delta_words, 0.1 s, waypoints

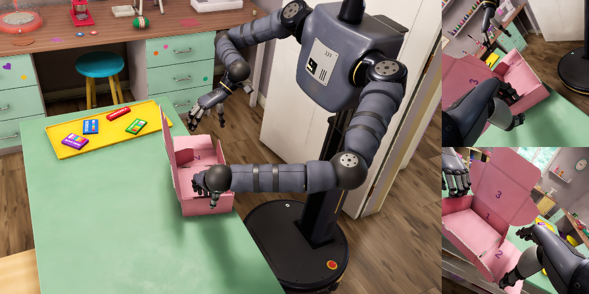R 16 872 1142, -7 98 -20, -90 -14 -42, 96, tips 15 -12 123, 21 106 124, 4 107 125, -12 107 122, -28 104 102. L 34 910 836, -4 100 2, 19 2 -98, 32, tips 15 -22 124, 21 -70 125, 4 -69 124, -13 -72 121, -28 -74 110. Base. Camera 1853, 5 64 76, 100 -7 0

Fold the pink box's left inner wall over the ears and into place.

R left 3 down 1 near 3 tipaway 0t500501500i500499500m500501500r500500500l500500500 L right 1 down 4 tipnear 1 tipright 2 open 52t500523500i501463499m500462500r500478500l500480497 B500500499
